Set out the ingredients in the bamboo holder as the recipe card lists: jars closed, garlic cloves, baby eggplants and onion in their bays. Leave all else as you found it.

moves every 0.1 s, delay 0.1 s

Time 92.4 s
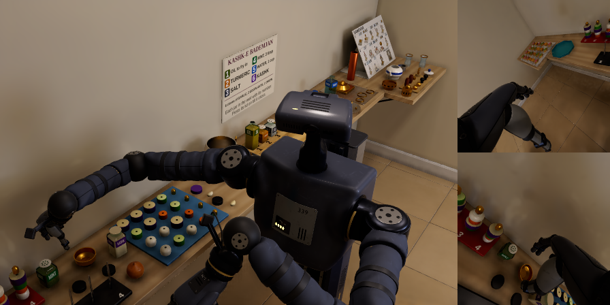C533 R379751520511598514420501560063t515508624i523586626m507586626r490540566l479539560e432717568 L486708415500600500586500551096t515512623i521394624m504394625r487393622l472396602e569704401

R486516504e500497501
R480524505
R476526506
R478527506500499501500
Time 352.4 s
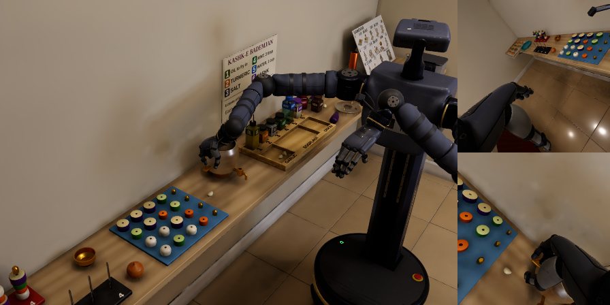C533 R487765640505600507416500554017t515525624i515570625m507544574r490540566l478539560e539707697 L597708560500600500586500552096t515512623i521394624m504394625r487393622l472396602e680704546

R500537499500501500500
R500533498
R500525499
R500516499
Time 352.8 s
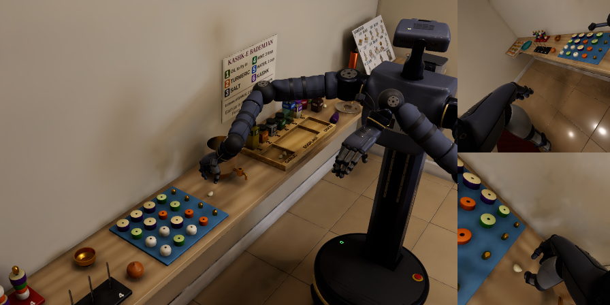C533 R487781640505600508416500555017t515525624i515570625m507544574r490540566l478539560e539713694 L597708560500600500586500552096t515512623i521394624m504394625r487393622l472396602e680704546

R500508500
R500503500
R500501500
R500501500
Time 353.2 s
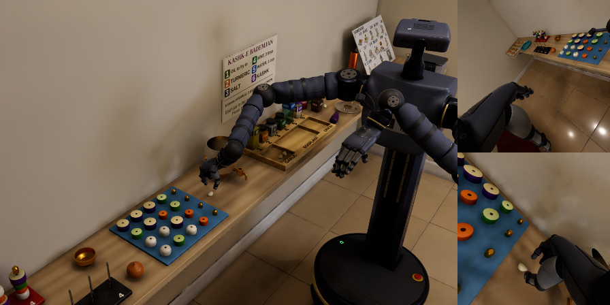C533 R487786640505600507416500555017t515525624i515570625m507544574r490540566l478539560e539715693 L597708560500600500586500552096t515512623i521394624m504394625r487393622l472396602e680704546

hold
hold
hold
R501506500
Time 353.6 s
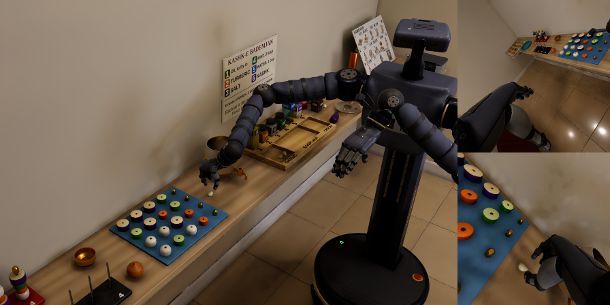C533 R487786640505600507416500555017t515525624i515570625m507544574r490540566l478539560e539715693 L597708560500600500586500552096t515512623i521394624m504394625r487393622l472396602e680704546

R501514501
R500519501
R500520500
R500516500
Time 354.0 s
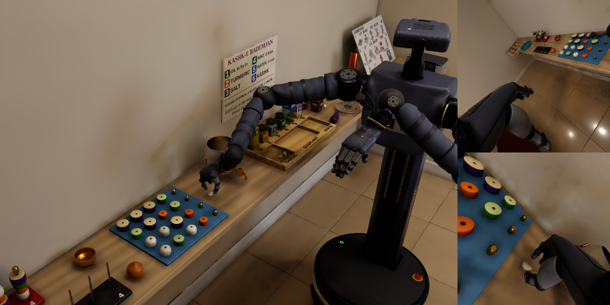C533 R487793640505600508416500555017t515525624i515570625m507544574r490540566l478539560e540717692 L597708560500600500586500552096t515512623i521394624m504394625r487393622l472396602e680704546

R500510500
hold
hold
Rt500504500i500497500
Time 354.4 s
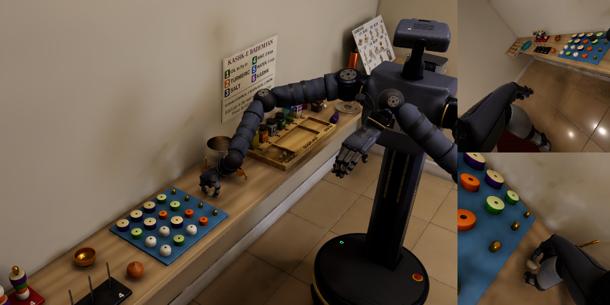C533 R487797640505600507416500555017t515525624i515570625m507544574r490540566l478539560e540719690 L597708560500600500586500552096t515512623i521394624m504394625r487393622l472396602e680704546

R500500500i500496500
Rt500504500
Rt500504500i500496500
Rt500504500i500496500
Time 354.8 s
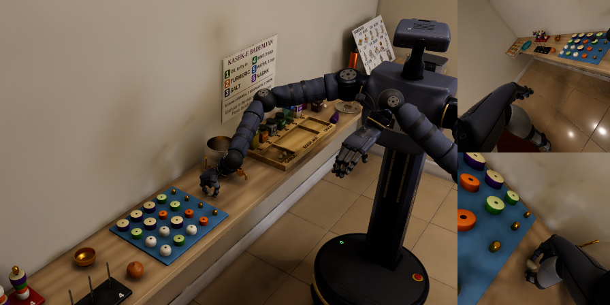C533 R487797640505600507416500555011t515529624i515566625m507544574r490540566l478539560e540719690 L597708560500600500586500552096t515512623i521394624m504394625r487393622l472396602e680704546

Ri500496500
Rt499504500i500495500
Rt499504500i500495500
Rt500504500i501495500
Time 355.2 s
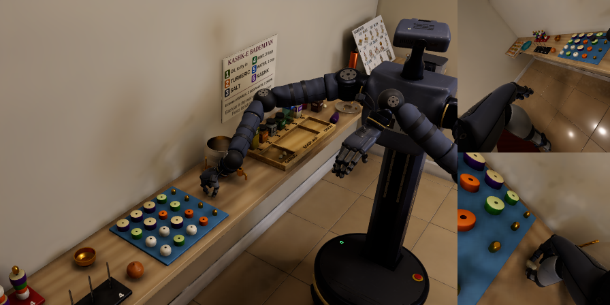C533 R487796640505600507416500555005t515533624i515562626m507544574r490540566l478539560e540719690 L597708560500600500586500552096t515512623i521394624m504394625r487393622l472396602e680704546

Rt501502499i501497499
Rt501506498i501493498m500500498r500500498l500500498
Rt501510496i501489496m500500497r500500497l501500497
Rt501511496m500500497
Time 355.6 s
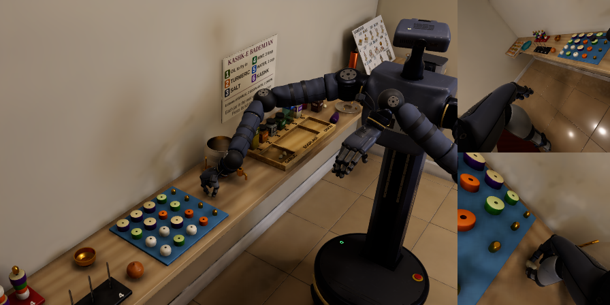C533 R487796640505600507416500555003t515534624i516560626m507544573r490540565l478539559e540719690 L597708560500600500586500552096t515512623i521394624m504394625r487393622l472396602e680704546

Rt501511497i502489496m500500497r500500497l501501497
Rm500500497r500500497
Rm500500497l501501498
Rm500500497r500500497l500500498
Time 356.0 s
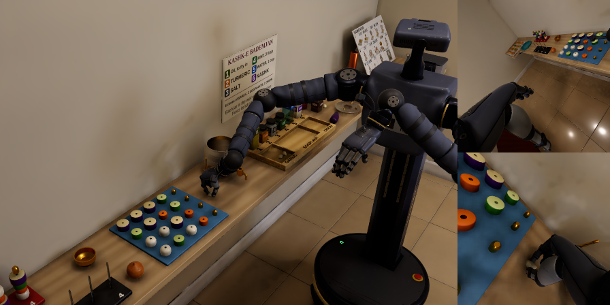C533 R487797640505600507416500555002t515534624i516559625m507544569r490540561l479540555e540719690 L597708560500600500586500552096t515512623i521394624m504394625r487393622l472396602e680704546

R500499500
R502492499m500500497r500501497l500500498
R505482498
R509472497m500500497r500501498l500501498
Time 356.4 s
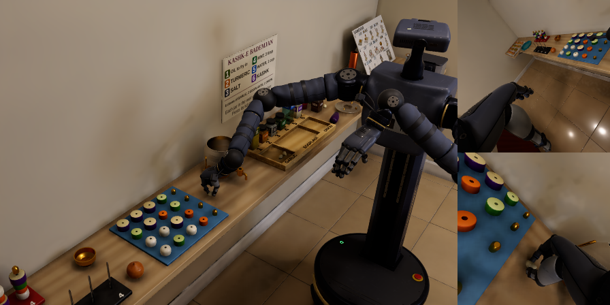C533 R488794639505600507416500554002t515534624i516559625m507544566r490541558l479540553e540719691 L597708560500600500586500552096t515512623i521394624m504394625r487393622l472396602e680704546

R514466495
R517462493
R518461493500501500500t502511497i501490497m500501498r499501499l500501499
R518461492
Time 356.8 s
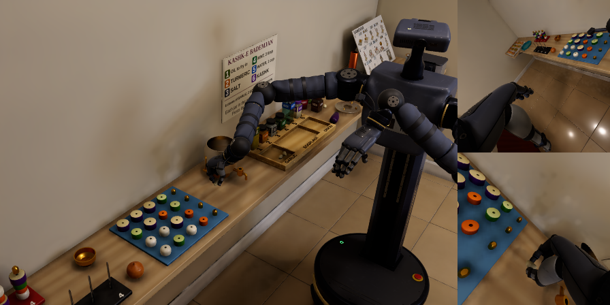C533 R494779637504600507416500555002t515534624i516559625m507544564r490541557l478541552e539713694 L597708560500600500586500552096t515512623i521394624m504394625r487393622l472396602e680704546

R518461493
R518464493r500502499
R516471494
R511485495
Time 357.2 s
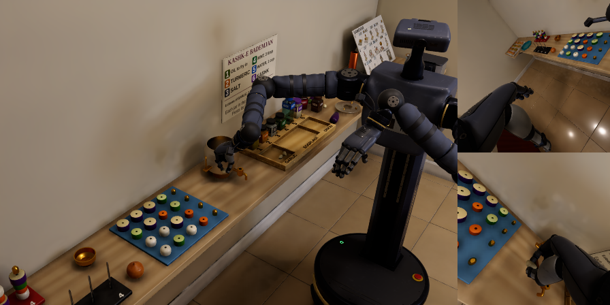C533 R502763634504600507417500555002t515535624i516560625m507545562r490543556l478542551e539708696 L597708560500600500586500552096t515512623i521394624m504394625r487393622l472396602e680704546

R506498497
hold
hold
hold
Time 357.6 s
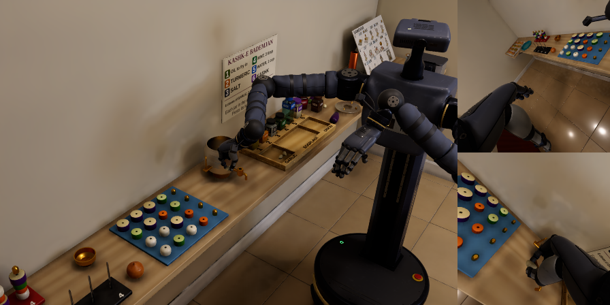C533 R505761633505600507417500555002t515535624i516560625m507545562r490543556l478542551e539707695 L597708560500600500586500552096t515512623i521394624m504394625r487393622l472396602e680704546

hold
hold
B494500500
B484500500
B473500500
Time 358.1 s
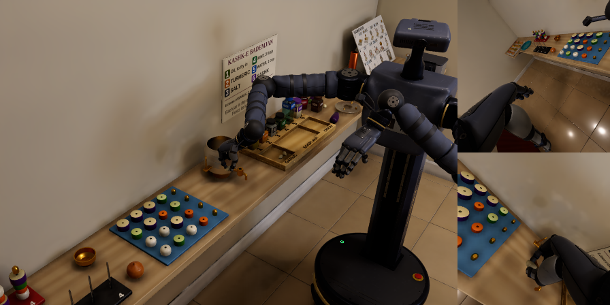C533 R505761634505600508417500555002t515535624i516560625m507545562r490543556l478542551e539707696 L597709561500600500586499552096t515512623i521394624m504394625r487393622l472396602e680704547

B463500500
B454500500
B447500499
B442500499
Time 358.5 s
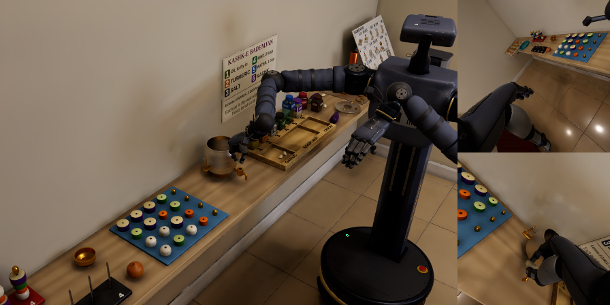C533 R516761648505600507417500555002t515535624i516560625m507545562r490543556l478542551e549707708 L608708575500600500586500552096t515512623i521394624m504394625r487393622l472396602e690704559

B438500499
B435500500
B435500500
B437500500
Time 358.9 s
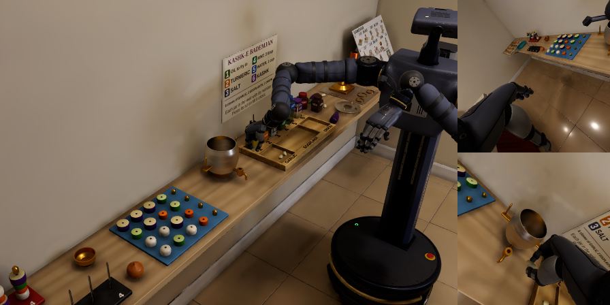C533 R533761671505600507417500555002t515535624i516560625m507545562r490543556l478542551e565707730 L625708598500600500586500551096t515512623i521394624m504394625r487393622l472396602e706704581

B440500499
B446500499
B454500500
B462500500
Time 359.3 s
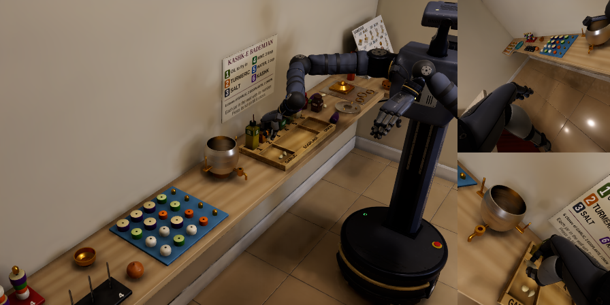C533 R549760692505600507417500555002t515535624i516560625m507545562r490543556l478542551e581707751 L641708619500600500586500551096t515512623i521394624m504394625r487393622l472396602e722704602

B471500500
B482500500
hold
hold
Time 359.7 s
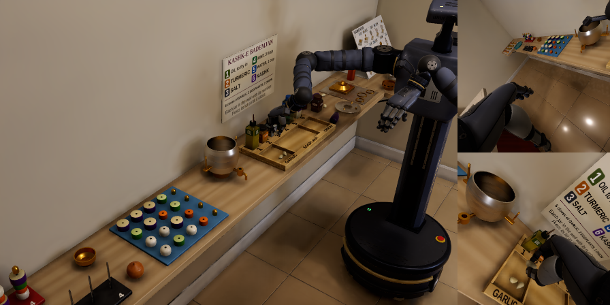C533 R556760701505600507417500555002t515535624i516560625m507545562r490543556l478542551e589707762 L648708628500600500586500551096t515512623i521394624m504394625r487393622l472396602e730704612

hold
hold
hold
hold
